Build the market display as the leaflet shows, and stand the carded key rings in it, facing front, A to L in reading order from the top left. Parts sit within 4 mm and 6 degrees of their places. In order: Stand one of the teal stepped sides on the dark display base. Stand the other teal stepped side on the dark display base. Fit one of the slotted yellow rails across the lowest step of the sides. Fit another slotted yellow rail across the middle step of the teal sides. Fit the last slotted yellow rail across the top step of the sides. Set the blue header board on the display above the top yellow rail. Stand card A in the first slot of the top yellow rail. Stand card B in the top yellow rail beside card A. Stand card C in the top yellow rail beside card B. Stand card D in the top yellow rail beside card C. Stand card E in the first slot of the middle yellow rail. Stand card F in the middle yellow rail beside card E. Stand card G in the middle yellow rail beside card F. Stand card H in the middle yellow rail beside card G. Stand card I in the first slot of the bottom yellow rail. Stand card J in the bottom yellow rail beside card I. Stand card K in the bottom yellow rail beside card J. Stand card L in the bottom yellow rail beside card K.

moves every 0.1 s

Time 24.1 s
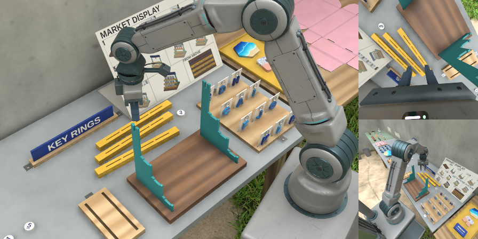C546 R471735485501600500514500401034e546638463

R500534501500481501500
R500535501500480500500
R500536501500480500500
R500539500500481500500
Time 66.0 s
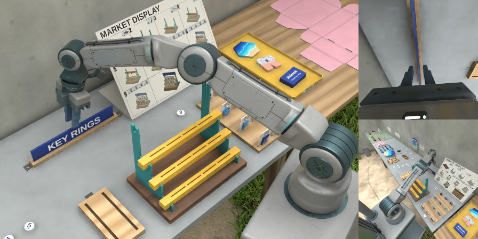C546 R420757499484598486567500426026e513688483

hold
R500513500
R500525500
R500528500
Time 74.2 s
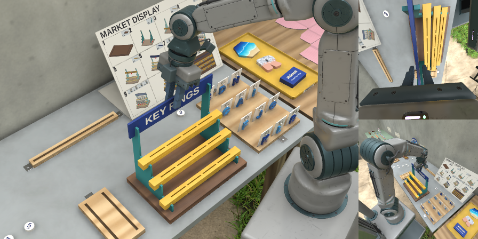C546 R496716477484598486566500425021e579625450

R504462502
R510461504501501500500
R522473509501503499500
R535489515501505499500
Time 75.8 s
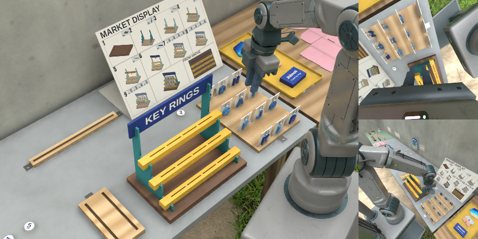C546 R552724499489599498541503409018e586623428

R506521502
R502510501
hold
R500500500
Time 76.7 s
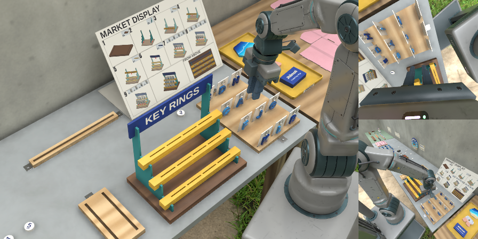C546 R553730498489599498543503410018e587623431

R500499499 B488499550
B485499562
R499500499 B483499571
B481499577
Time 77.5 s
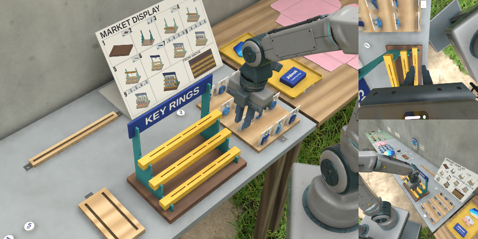C546 R543730469491599494574503432018e600623420

B483499567
B486499558
B489499547
R499500501 B492499531
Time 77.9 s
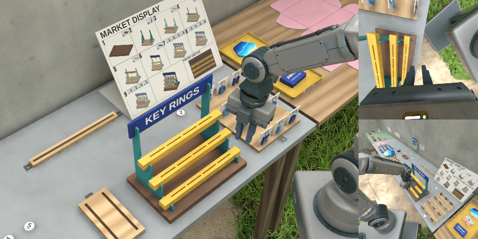C546 R542730455492599493584503446018e606623416

B495500516
R500500502
R500500501
hold
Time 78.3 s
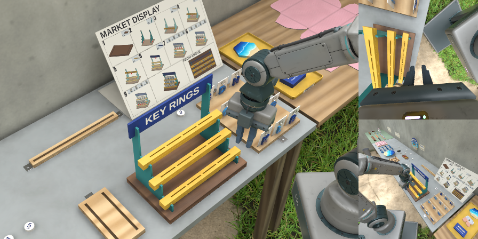C546 R542730453492599492585503448018e608623416

hold
R500500503
R501502517500501500500
R503504534501503500500
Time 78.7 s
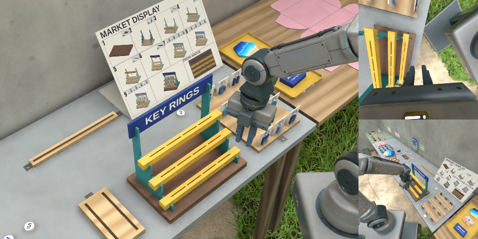C546 R542730456492599492585503448018e607623417

R505507549502506499500
R506509557503507499500
R506510561503509498500
R506511562504509498500
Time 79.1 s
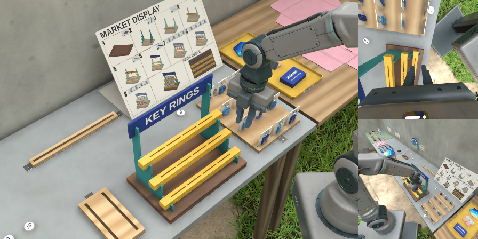C546 R545733477493600496580503440018e601624430

R506511561504510498500
R506511560504510499500
R506511561504510499500
R506511561504508498500
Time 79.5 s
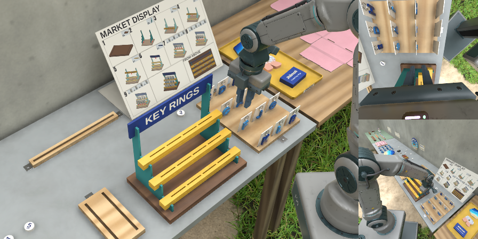C546 R548737501495600501571504430018e595627445

R506512560503507498500e490515542
R505514558502505499500
R505521553
R504527545
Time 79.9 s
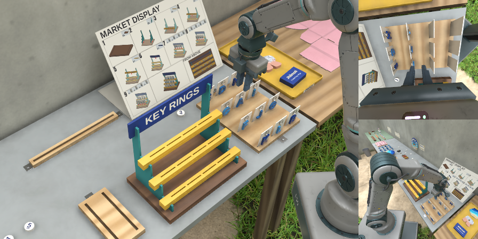C546 R550743524497600504566505425018e591634462

R502530530
R502527516
R500517505
hold
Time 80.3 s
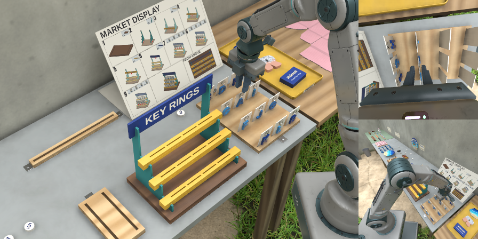C546 R551754533497600504566505425018e589640472

hold
R500500499
hold
R500506500
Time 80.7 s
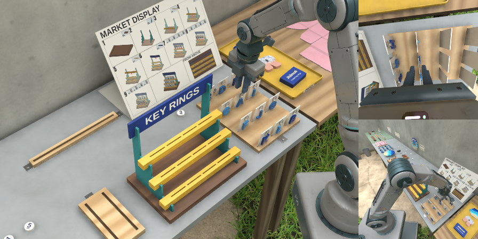C546 R551754533497600504566505425018e589640472

R500516500
R500522500
R499519501
R499511501
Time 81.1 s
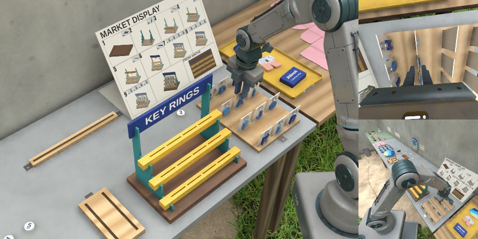C546 R551761533497600504566505425018e587643476

hold
hold
hold
R501500500500500500482
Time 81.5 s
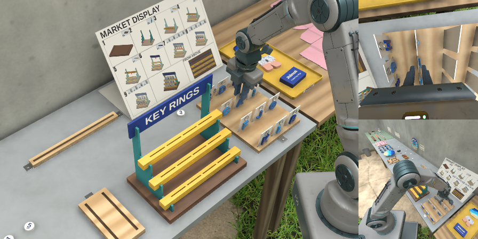C546 R551762533497600504566505425018e587643476

hold
hold
hold
R500497500
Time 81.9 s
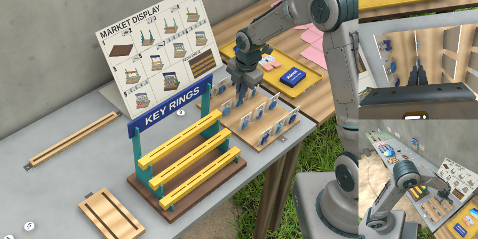C546 R551762533497600504566505425003e587643476

R500493499
R500489499
R500487499
R500481500
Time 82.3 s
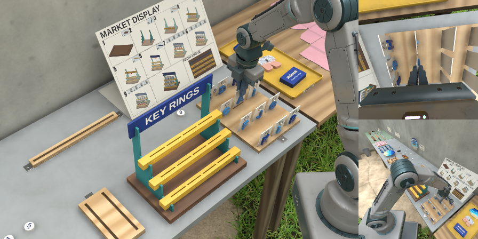C546 R551758533497600504566505425003e588642474

R500469499
R499456497
R498447493501500501500
R495444487501500502500
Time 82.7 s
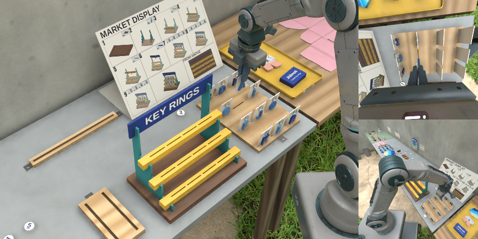C546 R550740531496600505566507425003e591636466

R493444480500500502500
R490450471500500502500
R486458461500500502500
R483470453500500503500
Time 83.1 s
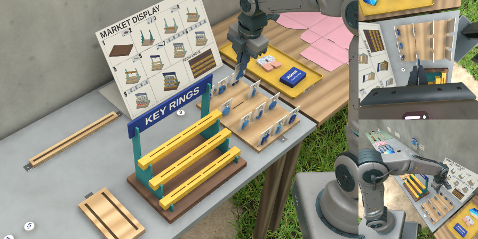C546 R546721518493600506566509425003e595629451

R480481448500500503500
R477491446500500503500
R474495445500499503500
R471497446500499503500
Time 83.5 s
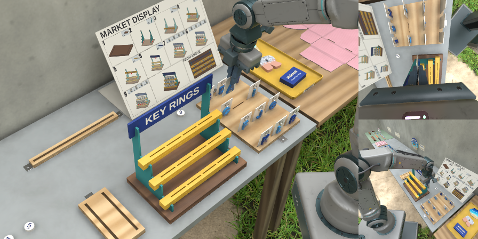C546 R536717497489599507566513426003e598625436

R468497448500500503500
R464498451500500503500
R460497454500500503500
R457497457500499503500
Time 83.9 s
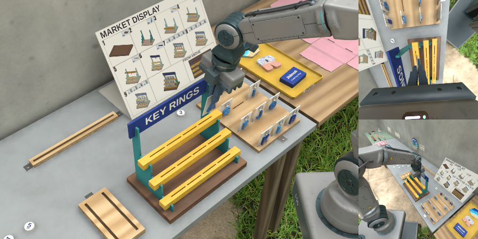C546 R521716478485599507565516426003e599624430

R454497459501500503500
R452499461501500503500
R451501463500500503500
R453505466
